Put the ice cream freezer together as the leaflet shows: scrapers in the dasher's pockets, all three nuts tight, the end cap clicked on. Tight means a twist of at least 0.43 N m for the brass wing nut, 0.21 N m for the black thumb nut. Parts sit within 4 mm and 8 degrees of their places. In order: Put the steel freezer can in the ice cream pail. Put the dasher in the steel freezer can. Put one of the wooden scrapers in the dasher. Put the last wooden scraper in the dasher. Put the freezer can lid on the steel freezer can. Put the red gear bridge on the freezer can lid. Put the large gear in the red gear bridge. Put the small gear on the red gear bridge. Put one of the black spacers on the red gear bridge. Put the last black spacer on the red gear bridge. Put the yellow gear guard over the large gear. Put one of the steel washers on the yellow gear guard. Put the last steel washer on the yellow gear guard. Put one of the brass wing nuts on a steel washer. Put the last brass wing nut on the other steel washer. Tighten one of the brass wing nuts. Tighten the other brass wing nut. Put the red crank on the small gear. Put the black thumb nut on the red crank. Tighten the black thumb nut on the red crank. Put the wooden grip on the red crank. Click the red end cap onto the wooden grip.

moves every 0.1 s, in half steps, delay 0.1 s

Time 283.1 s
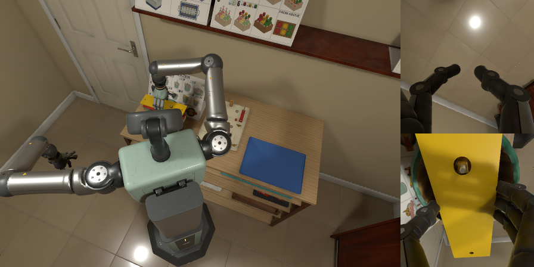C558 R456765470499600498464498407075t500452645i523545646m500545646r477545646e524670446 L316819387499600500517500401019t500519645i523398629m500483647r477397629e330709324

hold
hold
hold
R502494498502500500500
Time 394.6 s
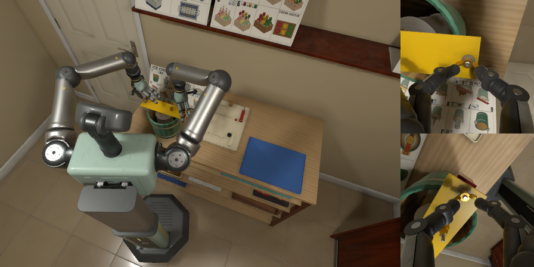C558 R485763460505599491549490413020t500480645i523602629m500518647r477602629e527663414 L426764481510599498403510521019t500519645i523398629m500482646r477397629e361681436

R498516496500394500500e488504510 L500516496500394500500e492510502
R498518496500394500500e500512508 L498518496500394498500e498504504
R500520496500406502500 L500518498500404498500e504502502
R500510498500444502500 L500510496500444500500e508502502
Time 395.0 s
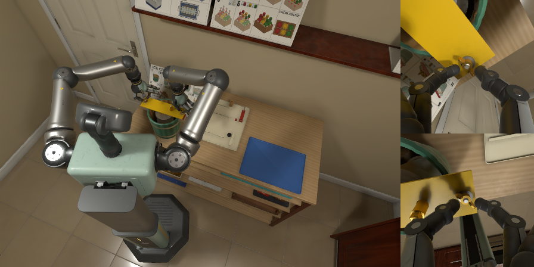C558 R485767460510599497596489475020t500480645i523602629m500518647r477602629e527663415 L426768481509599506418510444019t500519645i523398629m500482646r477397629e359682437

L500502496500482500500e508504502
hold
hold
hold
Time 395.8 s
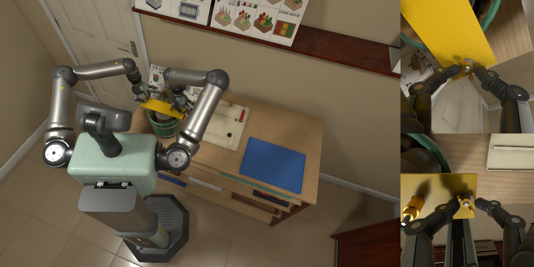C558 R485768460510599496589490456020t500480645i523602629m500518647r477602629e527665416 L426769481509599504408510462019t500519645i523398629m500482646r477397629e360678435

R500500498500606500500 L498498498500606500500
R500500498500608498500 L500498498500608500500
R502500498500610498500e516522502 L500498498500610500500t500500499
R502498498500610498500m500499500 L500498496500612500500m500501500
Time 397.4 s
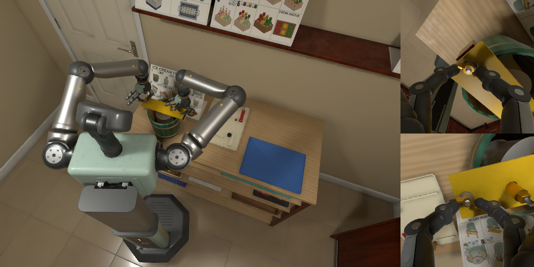C558 R485768459492599507423490562020t500481645i523602629m500518647r477602629e546679409 L426769481490599498598511517021t500521645i523398629m500482647r477397629e383669431

R496494500500438500500 L496496498500438498500
R498490500500398500500e488484504 L496490498500396498500
R498486498500390500500m500501500e482476504 L496486498498388500500
R498482498500388502500e476476508 L496484496498388500500t500500499e496516506
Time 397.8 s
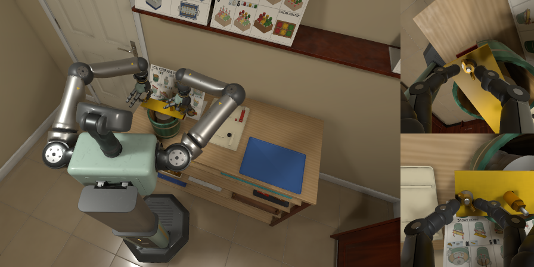C558 R485767460490599501401490505019t500481645i523602629m500517646r477602629e544675409 L426767481493599492569510572019t500519645i523398629m500482647r477397629e380674433

R496480498498386502500e470474512 L496482496500388500500t500501500e490500500
R496482496500390500500e466472516 L496484496500390500500t500501500e480504504
R496488496500390500500e466480518 L496490496498390498500e470518510
R496494498500390500500 L496496498498392498500
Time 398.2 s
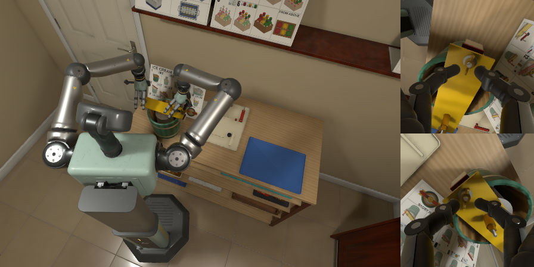C558 R485763459493599493431490428020t500481645i523602629m500518646r477602629e538670411 L426764480501599490491511599019t500519645i523398629m500482647r477397629e374675434

R498498498500392500500 L496498498500394500500e466518508
R498498500500394500500 L498498496500392500500
R498498498500390500500 L500498494500388498500e464522508
R496498496500392500500 L496500496500392498500
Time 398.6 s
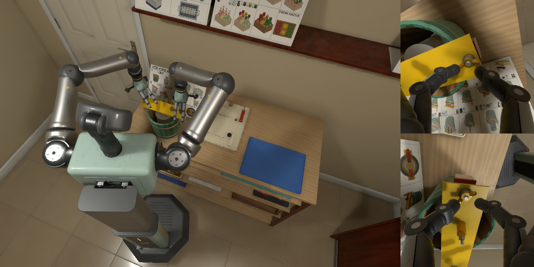C558 R485763460501599490507490401020t500481645i523602629m500518646r477602629e530665414 L427764481508599494421510560019t500519645i523398629m500482647r477397629e365680436

R496498496500396500500 L496498496500396500500e476512502
R498504496500396502500e480494508 L498504496498398500500e484508500
R500510496500396502500 L498510498500396498500
R500518498500394500500e490504508 L500518496500392498500e490512504
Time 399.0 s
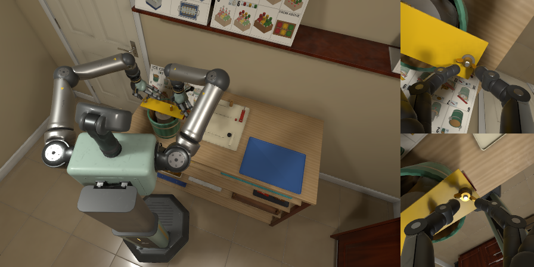C558 R485765459508599494576490436020t500481645i523602629m500518646r477602629e526662414 L426766481510599502402511485019t500519645i523398629m500482647r477397629e359683437

R498520498500394500500e500516512 L500520496498394500500e502506502
R498516496500436500500e508526512 L500516498500436500500e506504502
R500508496500522500500 L500510498500522500500e504496498
R500502498500588500500 L498500498500588500500e508484496
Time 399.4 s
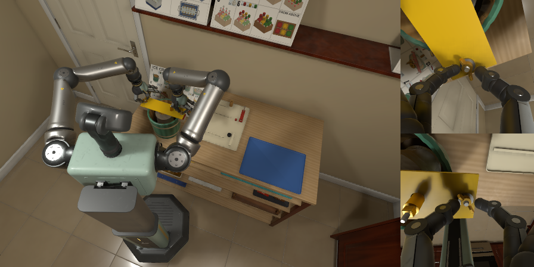C558 R485768460510599497594490468020t500481645i523602629m500518646r477602629e528666416 L426769481509599505414510450019t500519645i523398629m500482647r477397629e360683437

R498498498500612498500e502516510 L498496498500610500500
R498498498500614498500 L498496498502614500500
R500498498502610498500 L498498498502612500500
R502498498502610500500e522526500 L500498498500612500500e542476493
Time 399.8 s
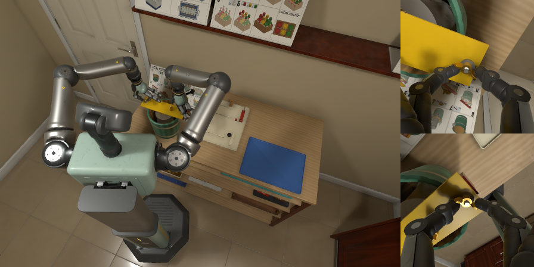C558 R485768460504599491538490408020t500480645i523602629m500518646r477602629e531671417 L426769481510599497406510532021t500520645i523398629m500481647r477397629e363678435

R502498498500612500500 L502500496500612500500
R502498496500612500500m500499501 L500498496502610500500
R500498496500614498500e524520492 L498498496502612500500t500499500
R500498496500610498500m500499500e520512490 L498498496500610502500
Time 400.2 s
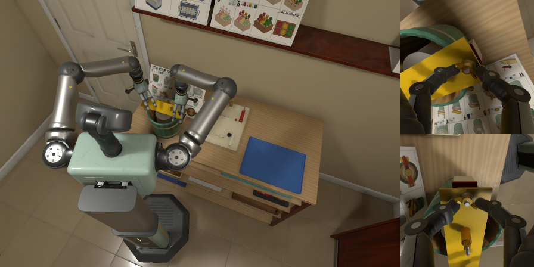C558 R485768460495599491455490411020t500481645i523602629m500518647r477602629e537676415 L427769481504599490462511592020t500520645i523398629m500482647r477397629e373672433

R500498496500612498500 L498498496502612502500
R500498496500612500500e526520488 L498498496502614500500e546488487
R498498496500610498500 L498498496500612500500e528510500
R496498496502610498500e512500488 L496498496500610500500e516520508
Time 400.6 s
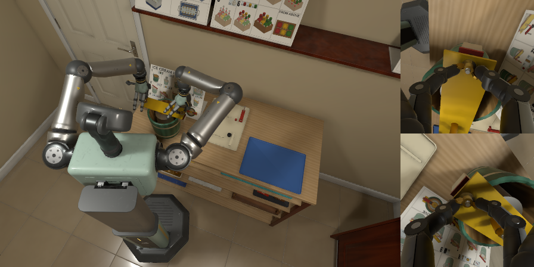C558 R485768460490599497404490475020t500481645i523602629m500519647r477602629e543679411 L427769481495599490545511588020t500520645i523398629m500482647r477397629e382669431

R496500496502612498500 L496500496502610500500e512514506
R498498496500614500500 L498500496502612500500e508506502
R498498498500614500500 L498498496502614502500t500498499e506498498
R498498498500590500500m500499500 L498498496500592502500e502502500
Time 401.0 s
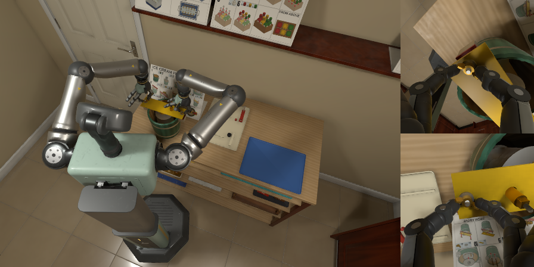C558 R485768460491599506418490556020t500480645i523602629m500518647r477602629e546680409 L426769481490599498596510525020t500520645i523398629m500482647r477397629e383670431

R498498498502546500500 L496500496500546500500
hold
Rm500499500
R498498498 Lt500497500
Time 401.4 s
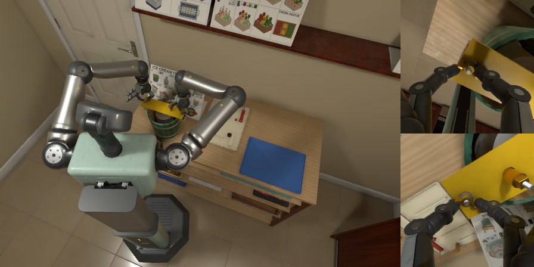C558 R485768460492599508431489572020t500480645i523602629m500518647r477602629e546681409 L426769481490599500599510504020t500520645i523398629m500482647r477397629e382670431

R498498498500478500500 L498496496500478500500
R498496498498434500500e492490504 L496496496500432500500t500497499
R498492498498400500500m500499499 L496494498500400500500t500497499
R496486498500388500500m500500499 L496488498500388498500t500499500
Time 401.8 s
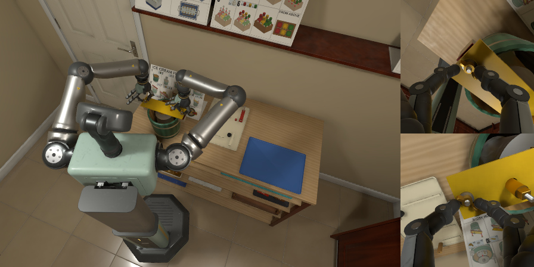C558 R485768460490599503407490535019t500480645i523602629m500517647r477602629e545679409 L426769481491599495588510547018t500518645i523398629m500482647r477397629e381673433

R496484498500390500500m500501500e480478508 L496484498498388498500e496516506
R496480498500388500500e472472510 L496482498498388500500t500501500e496502500
R496482498500388502500e470472512 L498482496500390500500e488504502
R498486496500394502500e468474514 L496486494500394500500t500501500e476506504
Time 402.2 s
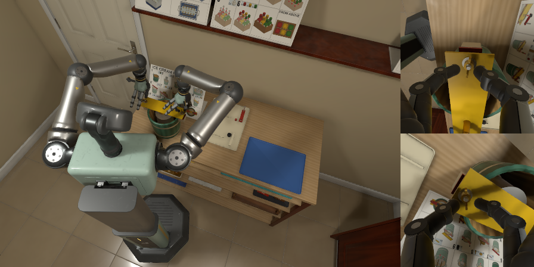C558 R485764460491599495412490454020t500481645i523602629m500518646r477602629e541674411 L426765481497599490523510597018t500518645i523398629m500482647r477397629e378674434

R498490498500392500500e462474516 L496492496498390498500t500501500e470514508
R496494498500390500500e458474519 L496496498500390498500
R496498498500390500500 L496500498500392500500
R498498498500394500500 L496498496498396500500e466524508
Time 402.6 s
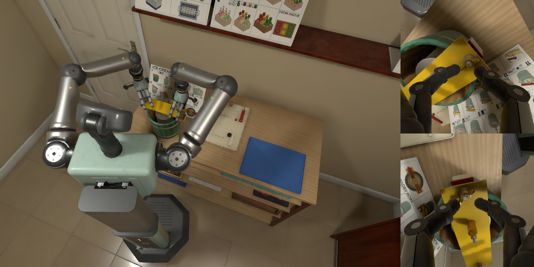C558 R485763460497599490475490404020t500481645i523602629m500518646r477602629e534668413 L426764481506599492444510582019t500519645i523398629m500482647r477397629e369678436

R498498496500396500500 L498498496500394498500e468512504
R498498496500396500500 L498498496500394500500
R498502496500390500500 L498502494500390500500
R498508498500392502500e480496508 L498510496500392498500e480514502
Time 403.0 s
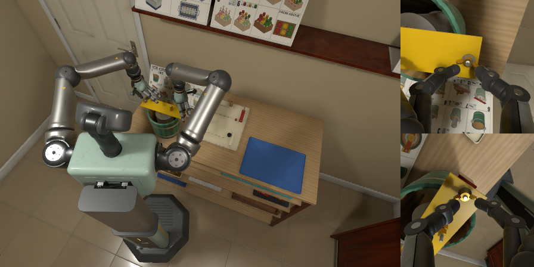C558 R485764459505599491544490411020t500481645i523602629m500518646r477602629e528664414 L426764481510600497404510526019t500519645i523398629m500482647r477397629e363681436

R498512498500392502500e486500508 L498514498500392498500e488508500
R498518496500392500500e496510510 L500518496500392498500e498506502
R500520498500404500500e502516510 L500520496500402498500e504506502
R500514498500480500500 L500512496500476500500e510484496
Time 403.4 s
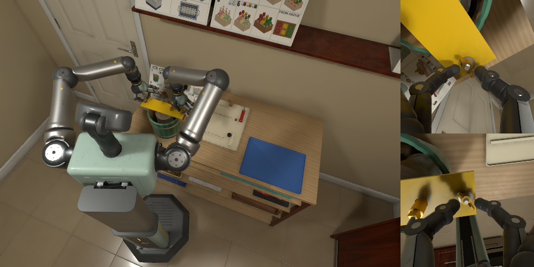C558 R485768460510599498597489478020t500481645i523602629m500518646r477602629e527664415 L426769481508599506420510441019t500519645i523398629m500482647r477397629e359683437

R498504498500564500500 L500502498500558500500e512476494
R498498496500606500500 L498496498500596500500
R500498498500616498500e508518506 L496498498500604500500
R500498498500614498500 L498498498500604500500
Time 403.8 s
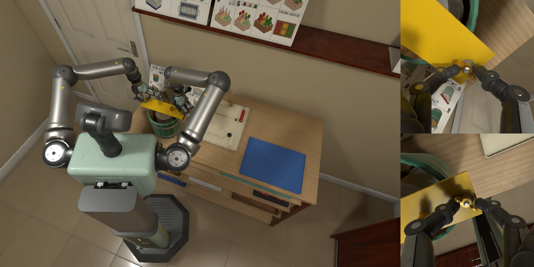C558 R485768460506599492564489424020t500480645i523602629m500518646r477602629e529668417 L426769481510599500401510496019t500519645i523398629m500482647r477397629e361678435

R500498498502616498500 L498498498500606500500
R502500498502614498500e524524498 L500498498500604500500
R502498496500616498500 L500498496502606500500
R500498496500616500500m500499500 L500498496502606500500
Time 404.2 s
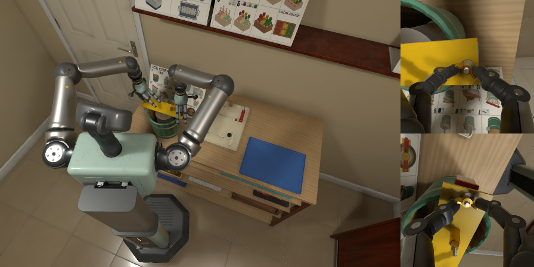C558 R485768460498599490482490402020t500480645i523602629m500518647r477602629e534673416 L426769481508599493427511568020t500520645i523398629m500482647r477397629e368673434

R500498496500616500500 L498498494500606500500
R500498496500614498500e526522490 L498498496502602502500
R500498496500616498500e518502486 L498498496502604502500e542500495
R498498496502616498500 L496498496500606500500e534512502
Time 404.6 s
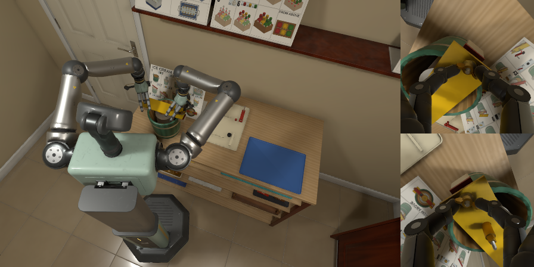C558 R485768460491599495413490453020t500480645i523602629m500519647r477602629e541677412 L426769481500599490499510599020t500520645i523398629m500482647r477397629e378670432

R498498496500614498500 L496500496500604500500e530512502
R498500496500616500500 L498500498502606500500e526508500
R498498496502604500500 L498500496500594500500e520508500
R496496498500528498500 L498498496500520500500
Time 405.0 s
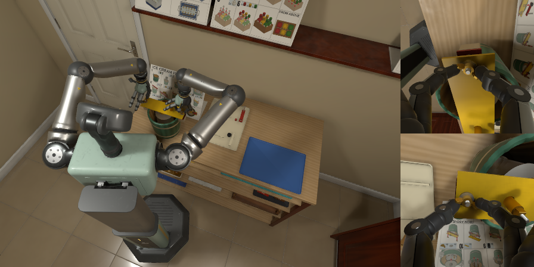C558 R485768460490599504406489534021t500480645i523602629m500519647r477602629e546681409 L426769481493599492568511572020t500521645i523398629m500482647r477397629e382671431

R496494500500438500500m500498499e486486508 L496496496500436500500t500498500
R496490500500396500500 L494490498500396500500
R496484498500388500500m500499500 L496486498500388500500
R498482496498388502500e470474512 L498484496500388498500
